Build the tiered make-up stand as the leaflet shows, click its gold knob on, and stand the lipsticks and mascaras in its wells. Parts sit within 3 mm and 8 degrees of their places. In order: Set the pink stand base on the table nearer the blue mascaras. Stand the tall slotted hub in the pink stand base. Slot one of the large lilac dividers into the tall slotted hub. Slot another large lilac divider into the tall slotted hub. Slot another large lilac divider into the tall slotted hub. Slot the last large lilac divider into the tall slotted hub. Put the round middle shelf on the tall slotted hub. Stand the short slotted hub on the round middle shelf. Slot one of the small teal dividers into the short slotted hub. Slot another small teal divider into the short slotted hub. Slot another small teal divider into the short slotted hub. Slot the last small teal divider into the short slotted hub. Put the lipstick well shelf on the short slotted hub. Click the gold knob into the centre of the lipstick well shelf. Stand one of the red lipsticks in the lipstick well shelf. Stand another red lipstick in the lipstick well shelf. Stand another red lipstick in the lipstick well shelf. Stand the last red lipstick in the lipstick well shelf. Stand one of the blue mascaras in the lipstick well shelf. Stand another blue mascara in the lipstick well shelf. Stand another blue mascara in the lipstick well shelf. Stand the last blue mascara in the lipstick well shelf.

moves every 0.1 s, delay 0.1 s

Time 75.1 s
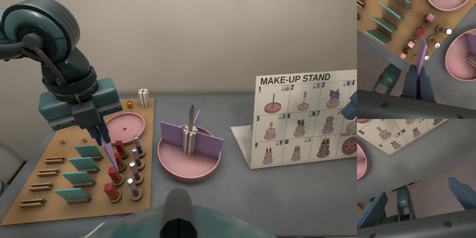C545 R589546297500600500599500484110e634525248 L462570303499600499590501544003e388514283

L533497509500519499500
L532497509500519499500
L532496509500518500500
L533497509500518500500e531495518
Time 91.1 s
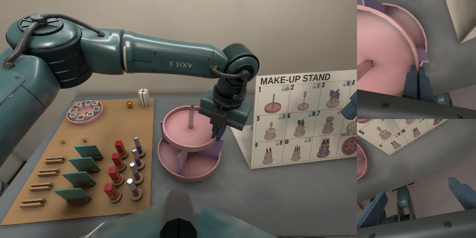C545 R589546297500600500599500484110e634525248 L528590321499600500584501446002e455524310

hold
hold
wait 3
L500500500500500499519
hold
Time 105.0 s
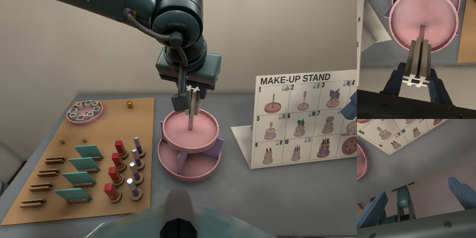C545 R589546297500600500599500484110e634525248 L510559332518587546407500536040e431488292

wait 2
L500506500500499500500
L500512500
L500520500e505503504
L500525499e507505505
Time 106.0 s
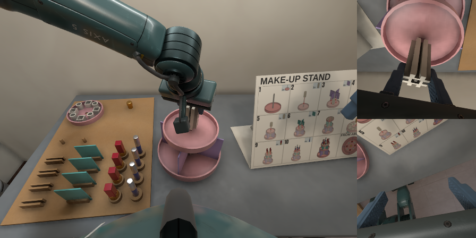C545 R589546297500600500599500484110e634525248 L510574332517587546407500536040e434491295

L500510500
L500507499
L500503500
L500501500
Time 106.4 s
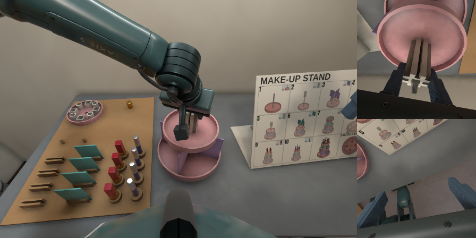C545 R589546297500600500599500484110e634525248 L510577332517587547407500536040e436493297

hold
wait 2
L500501500500500500517
hold
L500500500
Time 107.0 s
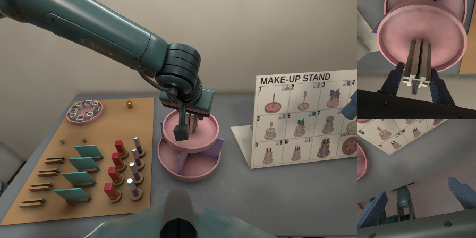C545 R589546297500600500599500484110e634525248 L510578332517587547407500536049e436493297

hold
L500494500
L500484500
L499472500
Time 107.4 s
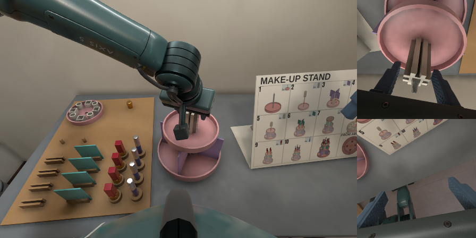C545 R589546297500600500599500484110e634525248 L510576332517587546407500536057e436493297

L496463499499502500500
L488466497497505501496
L477479494496509502500
L467497491495513503492e460507492
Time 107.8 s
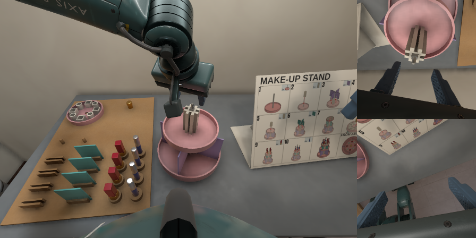C545 R589546297500600500599500484110e634525248 L508563332519588544408500539056e429489293

L461511489493516503500e456514493
L459518489493517504496
L458520489494517505500
L457520488494517506496
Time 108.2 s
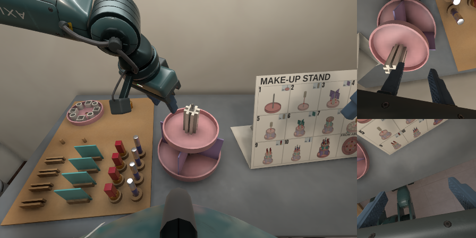C545 R589546297500600500599500484110e634525248 L490567327523592530420500560044e411495289

L457520488494517506500
L457520489494517506496
L457520490495517506500
L457520489495517507496e474517483
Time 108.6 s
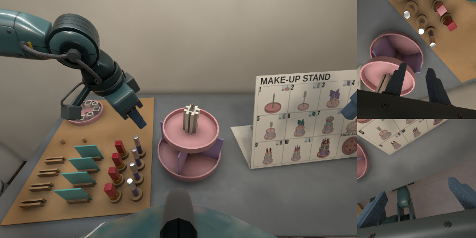C545 R589546297500600500599500484110e634525248 L472575322521596517438500578036e395505284

L456520489496517508500e478514482
L456519490496518508496e479515482
L456519490496517508500e480516482
L456519490497517508496
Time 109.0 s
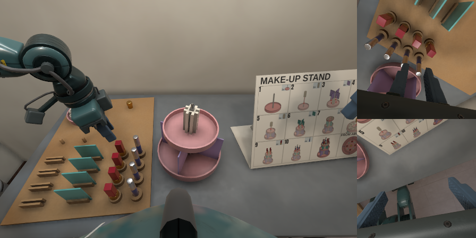C545 R589546297500600500599500484110e634525248 L453584317514599506460500592028e384512276

L457519490498517508500e481523481
L458518491498516508497
L460518491498515507500
L470517493499512506500e489517485
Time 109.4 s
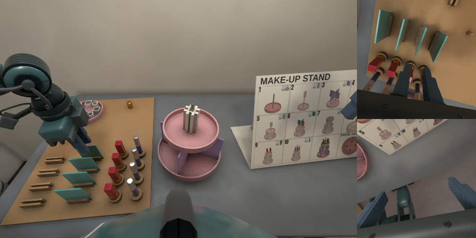C545 R589546297500600500599500484110e634525248 L435592313504600500483501599021e376521268

L484517497e494515493
L494513499500502502500
hold
hold
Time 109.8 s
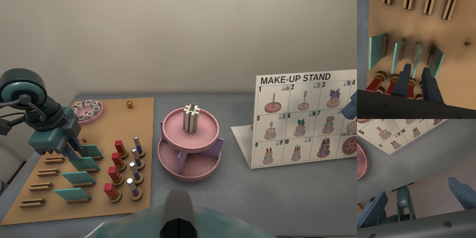C545 R589546297500600500599500484110e634525248 L429597311500600499491501600021e373527264

hold
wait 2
L501508500
L501516500501500500500
L500522500
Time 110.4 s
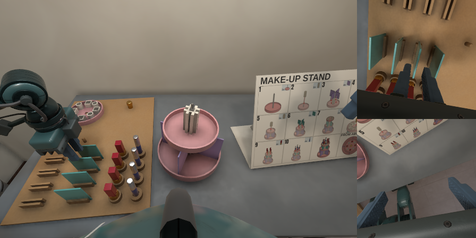C545 R589546297500600500599500484110e634525248 L429599311500600500491500600021e373527265

L500523500
L500520500
L500514500
L500507500
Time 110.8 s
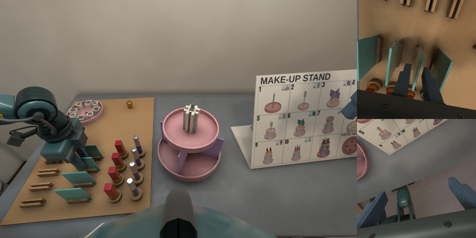C545 R589546297500600500599500484110e634525248 L429608311499600500491500600021e374529266

L500502500
hold
L500500500500500500479
hold
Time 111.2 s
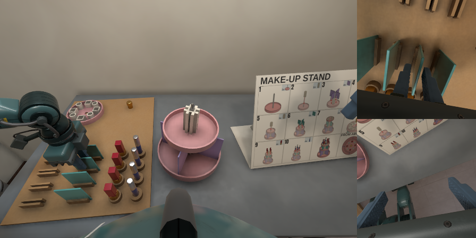C545 R589546297500600500599500484110e634525248 L429610311499600500491500600021e374530267

hold
hold
hold
hold
L500490500
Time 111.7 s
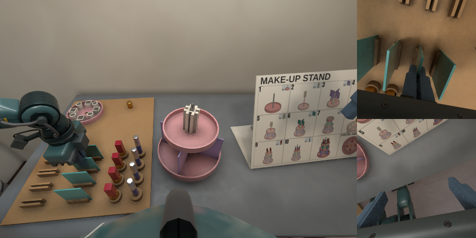C545 R589546297500600500599500484110e634525248 L429610311499600500491500600003e374530267

L500479500
L502469500
L505465501
L513463502500502500500
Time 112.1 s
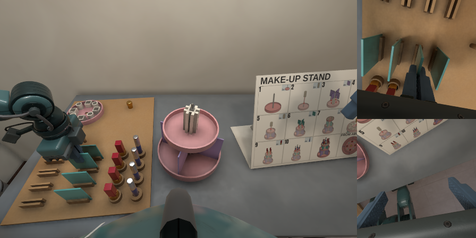C545 R589546297500600500599500484110e634525248 L429602311500600500491499600003e373528265

L522463503500504500500
L533468505499505500500
L542473507499506500500
L547476508500506500500e530475535
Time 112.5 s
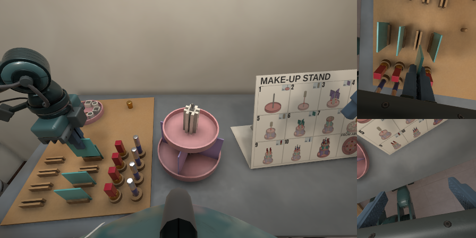C545 R589546297500600500599500484110e634525248 L438587313500600500496500600003e377522270

L547477507500506500500e532476532
L548477507500507499500e535479530
L549477507500507499500e537481528
L548477508500507500500e539483526
